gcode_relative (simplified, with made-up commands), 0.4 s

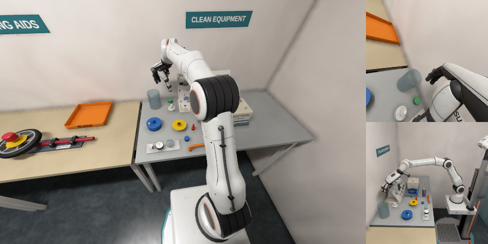R 790 172 244, 12 -13 -98, 83 55 3, 118, tips 22 -3 176, 33 137 178, 9 136 178, -14 57 94, -30 55 85. Base. Camera 20 146 691, 67 -9 -74, -14 -99 0

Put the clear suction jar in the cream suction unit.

G91 G1 X33.1 Y52.9 Z-33.8 A-5.5 B-2.7 C15.2 S118.1
